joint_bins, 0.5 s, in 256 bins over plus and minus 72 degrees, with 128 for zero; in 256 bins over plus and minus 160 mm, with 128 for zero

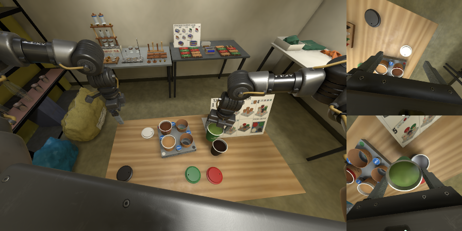R joints 96 23 -111 108 -71 -1 4, 480 -166 234, 0 -1 -100, -17 -99 1, 89. L joints 113 47 -120 121 -72 7 92, 450 330 311, 0 0 -100, 93 36 0, 108. Torso joints 887. Base. Camera 124 11 775, 60 9 -80, 15 -99 0

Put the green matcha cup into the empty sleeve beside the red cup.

126 96 128 85 129 141 118 182 129 128 128 128 128 129 128 251 125 128 128 128
